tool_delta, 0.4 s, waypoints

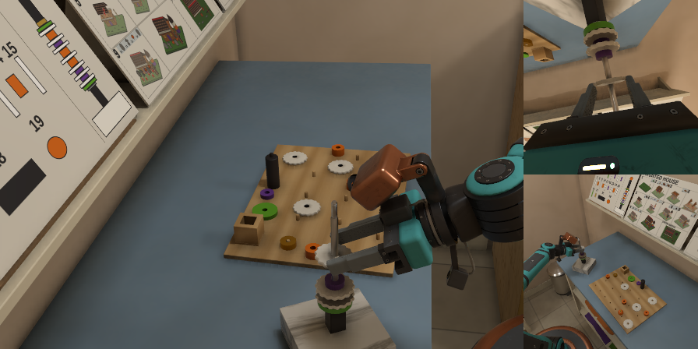R 66 559 708, -90 41 15, -16 0 -99, 53. Camera 1564, -4 52 85, 100 7 0

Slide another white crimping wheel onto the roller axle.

R530500513500500500498
